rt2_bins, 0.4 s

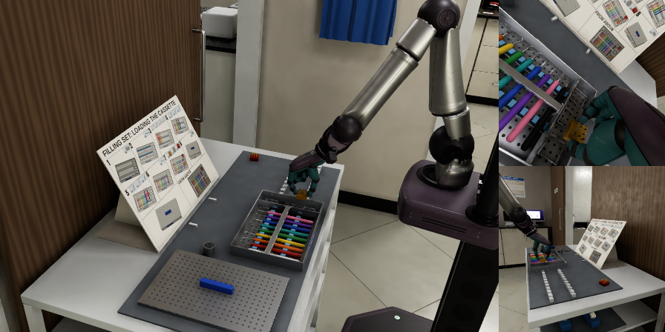R 412 180 932, -7 -5 -100, 98 19 -7, 15, tips 15 26 124, 15 66 125, 6 45 63, -10 42 57, -22 41 51. Base. Camera 58 1297 1646, 38 -79 -48, -89 -45 5

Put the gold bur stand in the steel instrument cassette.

0 117 128 121 127 129 125 254 128 128 128 128 128 128 128 128 128 128 129 127 128 128 128 128 128 128
